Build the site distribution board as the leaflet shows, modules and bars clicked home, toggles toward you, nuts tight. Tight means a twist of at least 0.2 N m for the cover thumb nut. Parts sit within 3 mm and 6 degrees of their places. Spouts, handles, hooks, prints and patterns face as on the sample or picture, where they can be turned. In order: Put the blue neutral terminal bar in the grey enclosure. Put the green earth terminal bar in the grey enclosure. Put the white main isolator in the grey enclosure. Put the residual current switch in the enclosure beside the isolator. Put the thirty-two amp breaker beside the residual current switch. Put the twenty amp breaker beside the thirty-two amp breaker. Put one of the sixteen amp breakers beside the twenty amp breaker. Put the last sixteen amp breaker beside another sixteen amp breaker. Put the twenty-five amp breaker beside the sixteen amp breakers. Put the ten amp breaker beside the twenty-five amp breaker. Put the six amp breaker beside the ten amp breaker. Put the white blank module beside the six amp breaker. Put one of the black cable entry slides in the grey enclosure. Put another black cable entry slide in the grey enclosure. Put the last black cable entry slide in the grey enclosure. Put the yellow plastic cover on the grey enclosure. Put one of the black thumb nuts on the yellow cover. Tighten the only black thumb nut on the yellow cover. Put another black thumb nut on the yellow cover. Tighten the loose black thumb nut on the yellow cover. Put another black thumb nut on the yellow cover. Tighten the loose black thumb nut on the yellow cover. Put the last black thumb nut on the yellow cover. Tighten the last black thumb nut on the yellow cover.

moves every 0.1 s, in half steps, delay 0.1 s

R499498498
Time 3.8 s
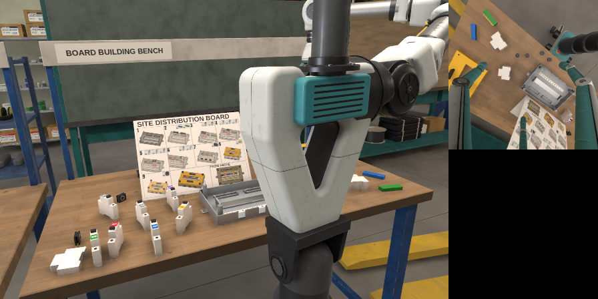C517 R576546503500600500412500453175t500404700i583548700m417548700e652479458

B499498500
B497491502
B495482503
B492472505
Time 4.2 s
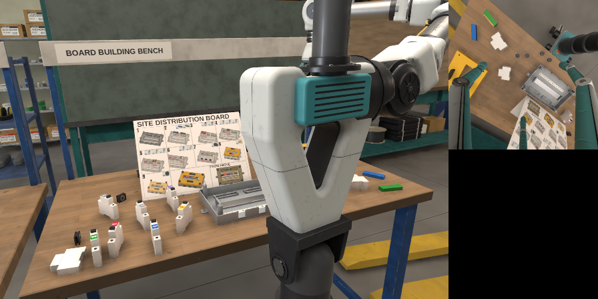C517 R578545503500600500412500453175t500404700i583548700m417548700e656480459

B490464506
R508500500 B487456508
B486450509
B484445510
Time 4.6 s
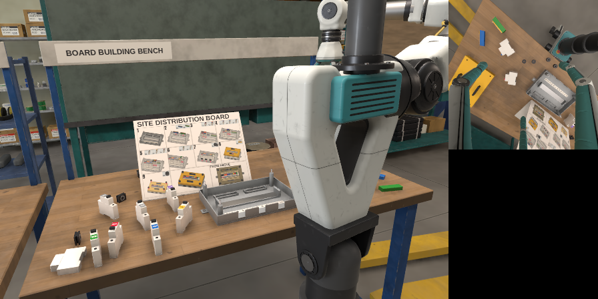C517 R594545508500600500413500451175t500404700i583548700m417548700e672481465

B483441511
B482438511
B482437511
B482436511
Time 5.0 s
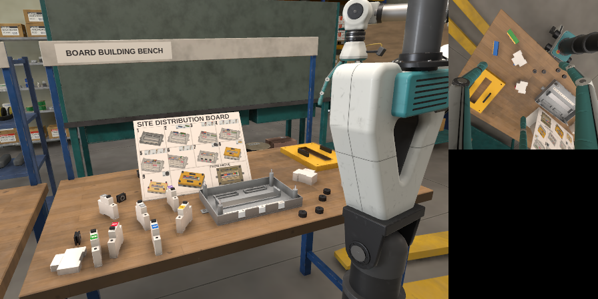C517 R617546516500600500415500448175t500404700i583548700m417548700e696480475

B482437512
B482439511
B483443510
B485448509
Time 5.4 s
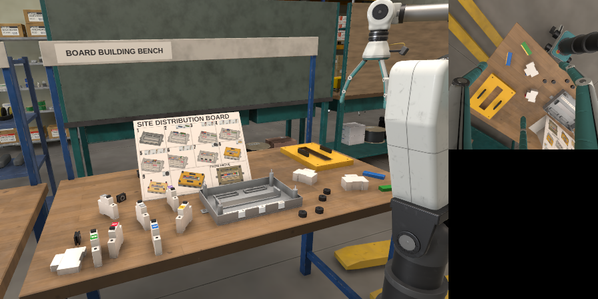C517 R639546524500600500416499445175t500404700i583548700m417548700e718479486

B487455508
B489462507
B491469506
B494477504
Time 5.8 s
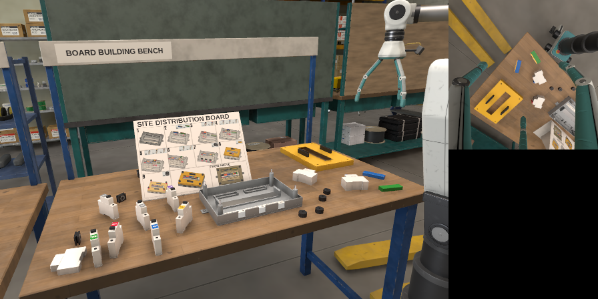C517 R652546530500600500418500443175t500404700i583548700m417548700e732478493

B496486502
hold
hold
hold
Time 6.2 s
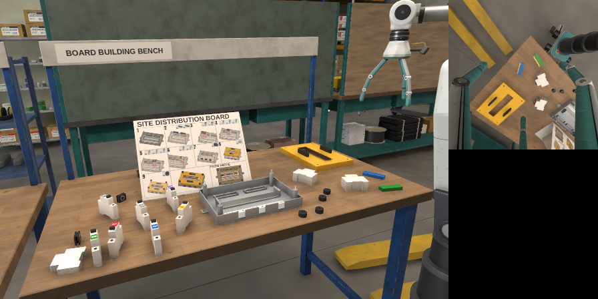C517 R655546531500600500418500443175t500404700i583548700m417548700e735478495

hold
hold
hold
hold
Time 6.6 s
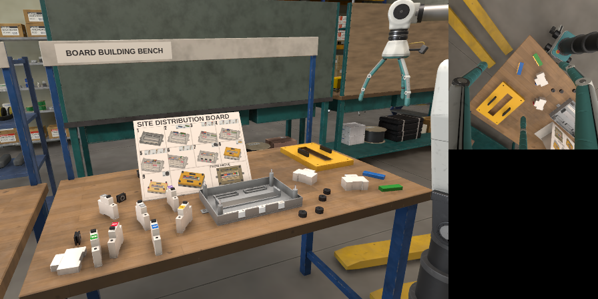C517 R655545531500600500418500443175t500404700i583548700m417548700e736479495

hold
hold
hold
Rt500495498i496498500m504498500
Rt500494498i491495501m509495501
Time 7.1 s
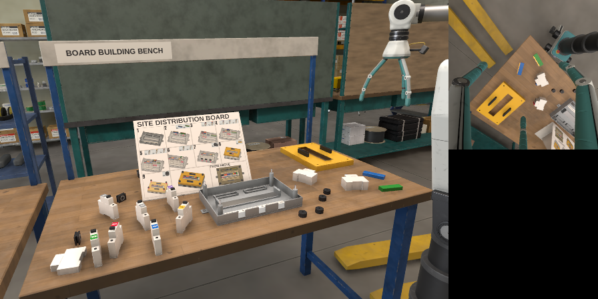C517 R655546531500600500418500443175t500402699i582547700m418547700e736479495

Ri473485506m527485506
Ri471483506m529483506
Ri471483504m529483504
Ri471483500m529483500
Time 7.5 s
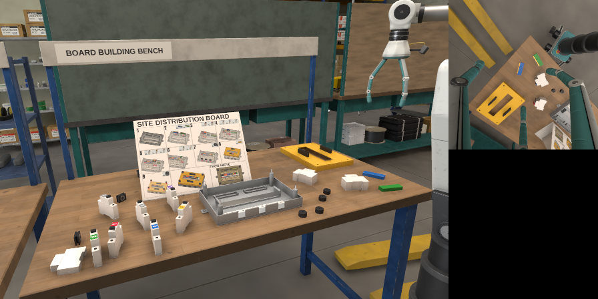C517 R655546531500600500418500443131t500398698i549528706m451528706e736479495

Ri471483498m529483498
Ri471483495m529483495
Ri476486495m524486495
Ri486492496m514492496
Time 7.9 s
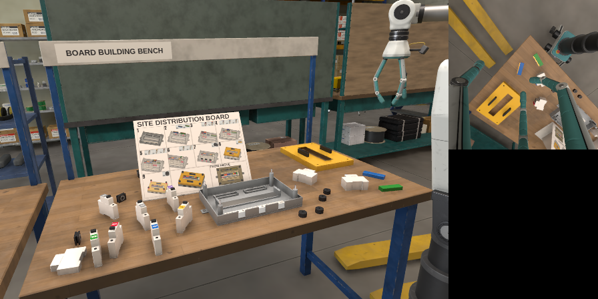C517 R655546531500600500418500443074t500398698i512507702m488507702e736479495

hold
Ri498499499m502499499
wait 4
R500496496
hold
hold
R498496495
hold
hold
R502508496498492504500
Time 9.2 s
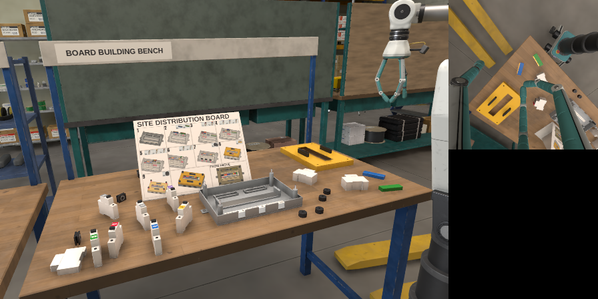C517 R655545531500600500418500443065t500398698i506503700m494503700e736479495

R503522497495480507500
R507550499490460513500
R511574500488440519500
R514602502484418528500
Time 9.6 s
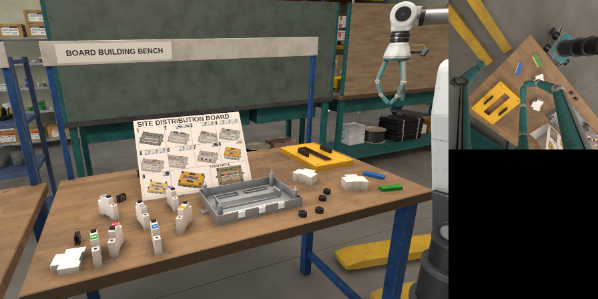C517 R655550530496600496426494433065t500398698i506503700m494503700e739488496

R517622501483404534500
R519634502486396542500
R517638501488392547500
R517640501494392554500e521686481
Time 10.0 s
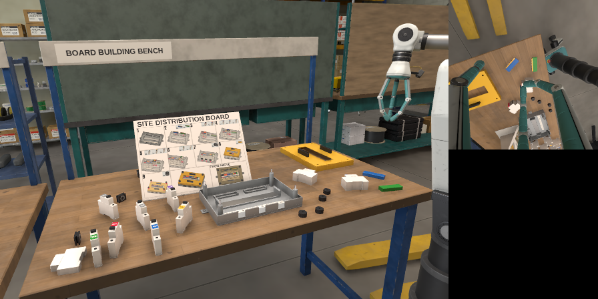C517 R658568531483597482469477408065t500398698i506503700m494503700e746514497

R518642499497394557500e510664476
R518642499501396562500
R518640499504400565500
R515632500509410565500
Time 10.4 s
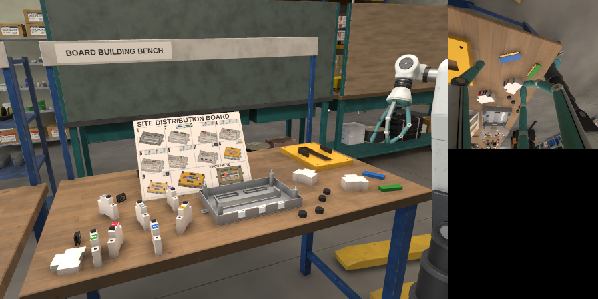C517 R660590530469588465532475409065t500398698i506503700m494503700e747538494

R513618499509422559500
R510590498510440548500
R508562497507458534500
R503534497506476520500
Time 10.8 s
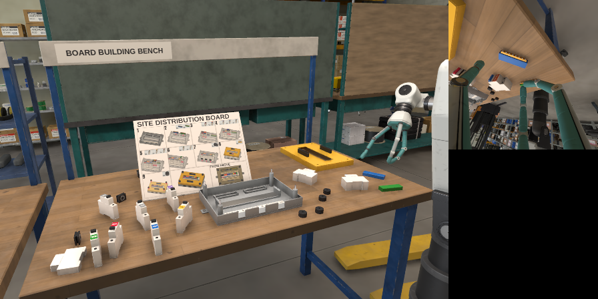C517 R661607529459578453571494429065t500398698i506503700m494503700e744552491

hold
hold
hold
R499498497500500500500
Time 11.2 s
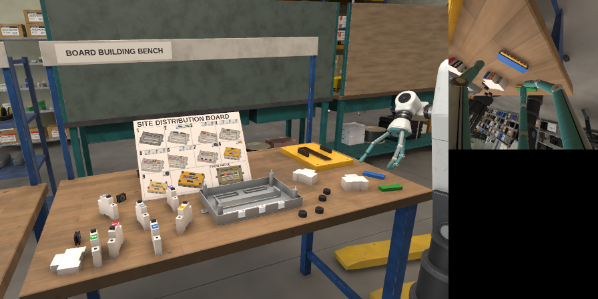C517 R661611529458577451576500435065t500398698i506503700m494503700e743554491

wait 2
R499502497
R500508500
R500520500
R500532500
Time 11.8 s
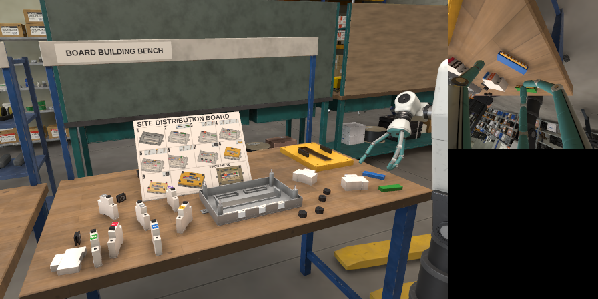C517 R661612530458577451576500435065t500398698i506503700m494503700e743554491

R500540500
R500544500
R498538499
R496528500
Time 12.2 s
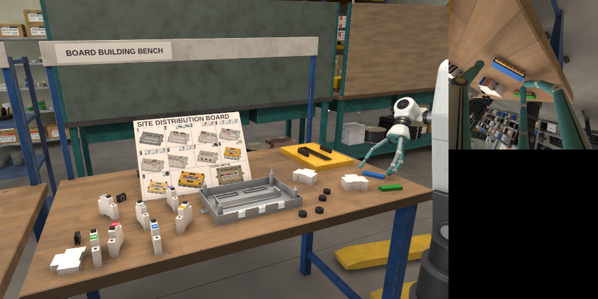C517 R661619530458576451576500435065t500398698i506503700m494503700e742557491

R496516500
R496508500
R497502501
hold
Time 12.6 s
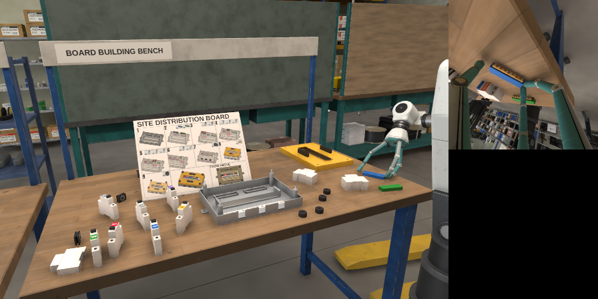C517 R661621531458577451576500435064t500398698i505504699m494503700e741559491

hold
hold
Rt500507502m503498498
Rt500510501
Rt500510501i496496497
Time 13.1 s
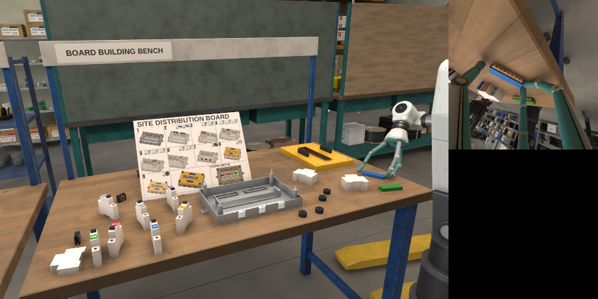C517 R661621531458577451576500435059t500405699i505503699m494502699e741559491

Rt500511501i494495496
Rt500514501i496497497
Rt500515501i498499499
Rt500517501m503499499
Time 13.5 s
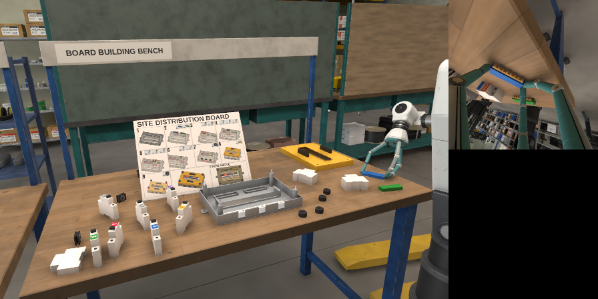C517 R661621531458577451576500435053t500415699i504504698m494504699e741559491

Rt500522502i496495499m506495498
Rt500526502i495491498m509491496
Rt500531502i494485497m511485494
Rt500533502i492479495m513479492
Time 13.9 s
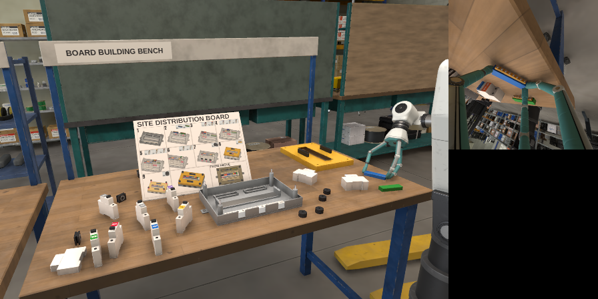C517 R661621531458577451576500435052t500421698i504508700m495508700e741559491

Rt500533502i491474492m515474489
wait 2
R499490497502500501500
R499480497507498503500e507496494
R499468497521490507500e520484485
R500460500538482512500e532478472
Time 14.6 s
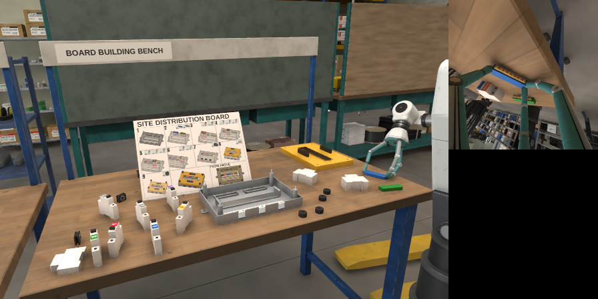C517 R661620531458577452576502435051t500419698i505505700m496506699e742558490

R500464500559470519500e543482451
R499470502577460523500e545506426
R499480502591452522500e542534405
R500486504599448519500
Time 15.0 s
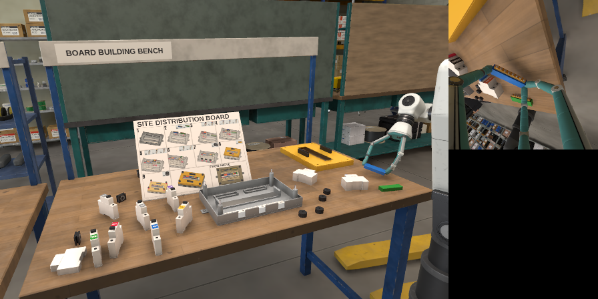C517 R660616533456585471584528453051t500419698i506505700m496506699e748557481

R502492505604446512500
R504494506604446506500
R504496506605446500500
R502496505605446494500
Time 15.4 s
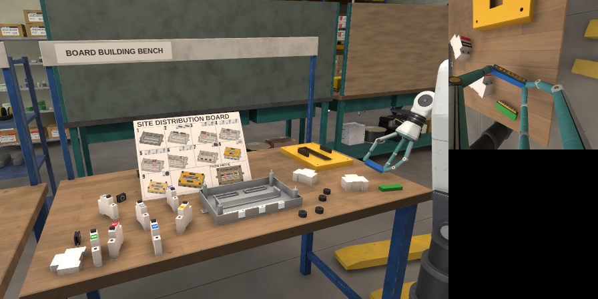C517 R660615536452588507588548500051t500419698i506505700m496506699e752567462

R502500505607448485500
R500502504605452480500
R500506504595458478500
R498510504581466479500
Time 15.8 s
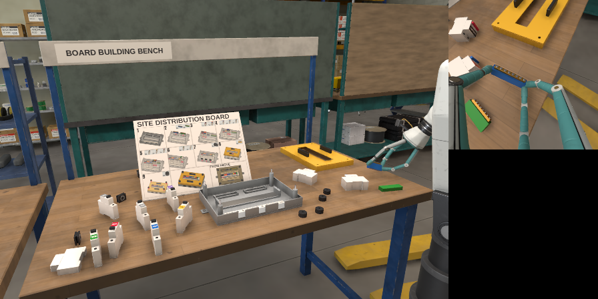C517 R661615540451577541584528547051t500419698i506505700m496506699e752574440

R499512502560476483500
R500512500540486489500
R498508499522492494500
hold
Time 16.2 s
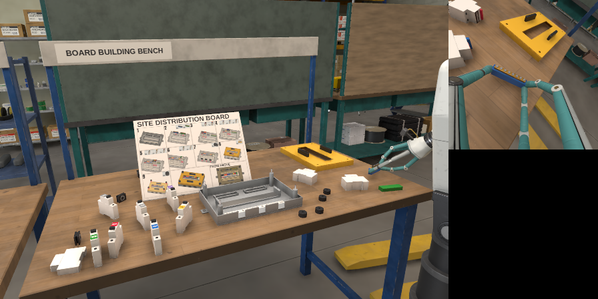C517 R661617541451565558578502563051t500419698i506505700m496506699e750576428

hold
hold
hold
hold
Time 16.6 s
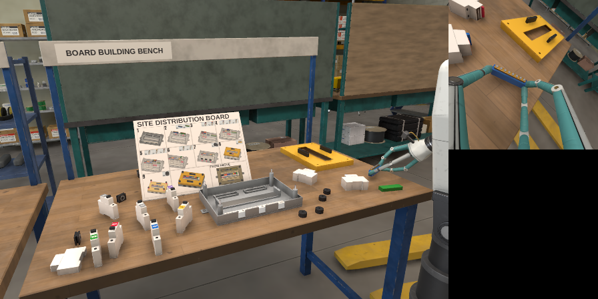C517 R661617542451564559577500564051t500419698i506505700m496506699e750576428

hold
R497498501
hold
hold
hold
R496498498
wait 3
R498500499
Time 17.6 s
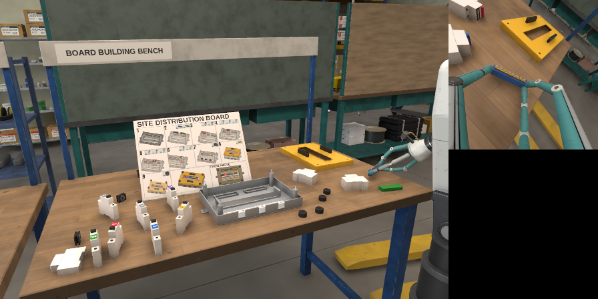C517 R661617542451564559577500564051t500419698i506505700m496506699e750576428

R498502499
R498506499
R498508499
R498510499
R498512499
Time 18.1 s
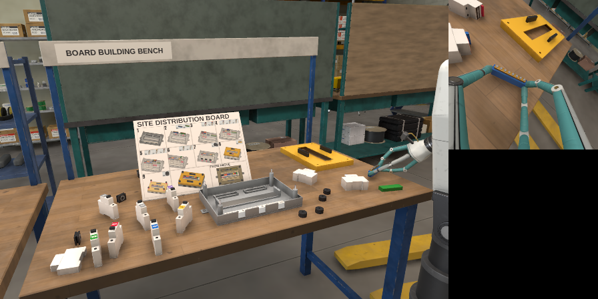C517 R661618542451564559577500564051t500419698i506505700m496506699e750577428

R498512499
R498512499
R499510497
R499508497
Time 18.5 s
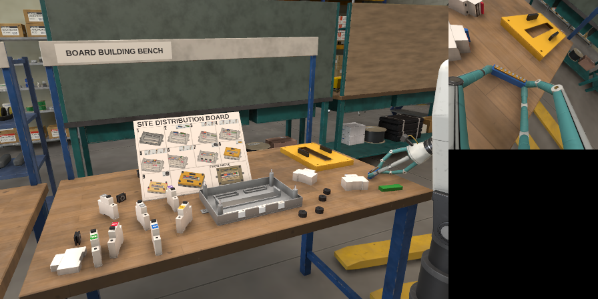C517 R661621542451564559577500564051t500419698i506505700m496506699e749577427

R499506497
R498498499
hold
hold
